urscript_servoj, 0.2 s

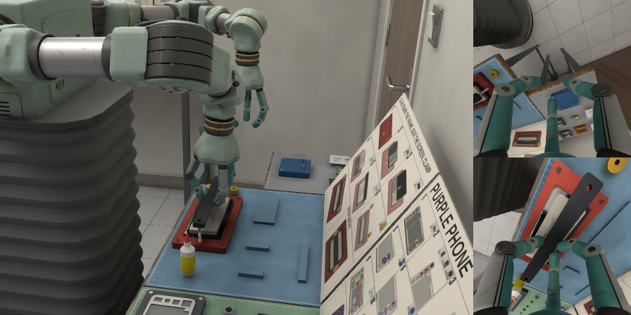R joints 97 10 -115 106 -108 78 -110, 404 -2 66, -7 -1 -100, 100 0 -7, 21, tips 0 -24 146, 11 11 143, -11 11 144. L joints 80 63 -81 118 -131 113 113, 421 319 129, 0 0 -100, -8 100 0, 42, tips 0 29 147, 25 -15 147, -25 -14 146. Torso joints 416. Base. Camera 610 -965 583, -15 91 -40, 99 17 2
servoj([1.6914, 0.1805, -2.0054, 1.8504, -1.8779, 1.3573, -1.9174]) # right
rq_move(218) # right
set_thumb([0.000, -0.024, 0.146]) # right
set_index([0.011, 0.011, 0.143]) # right
set_middle([-0.011, 0.011, 0.144]) # right
servoj([1.3973, 1.0940, -1.4138, 2.0600, -2.2882, 1.9658, 1.9691]) # left
rq_move(180) # left
set_thumb([0.000, 0.029, 0.147]) # left
set_index([0.025, -0.015, 0.147]) # left
set_middle([-0.025, -0.014, 0.146]) # left
set_torso([0.416])
set_base([0.000, 0.000, 0.0000])

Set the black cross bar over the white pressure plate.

rq_move(245) # right
set_thumb([0.000, -0.013, 0.142]) # right
set_index([0.008, 0.003, 0.141]) # right
set_middle([-0.008, 0.003, 0.141]) # right
set_index([0.025, -0.014, 0.147]) # left
set_base([0.000, 0.000, 0.0002])
